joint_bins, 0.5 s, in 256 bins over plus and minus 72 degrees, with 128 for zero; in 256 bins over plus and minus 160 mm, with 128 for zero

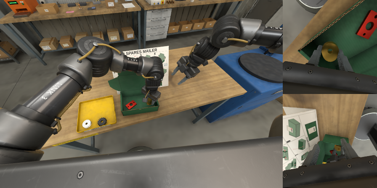R joints 104 48 -102 112 -66 8 42, 517 -256 211, 12 29 -95, -90 -36 -23, 60. L joints 92 -17 -114 76 -67 7 139, 461 -95 65, 0 0 -100, 71 70 0, 42. Torso joints 796. Base. Head -5 55. Camera 122 -9 641, 57 -5 -82, -9 -100 0

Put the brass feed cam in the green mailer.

128 128 128 128 128 128 128 139 121 126 124 120 131 125 124 79 128 128 128 128 128 128
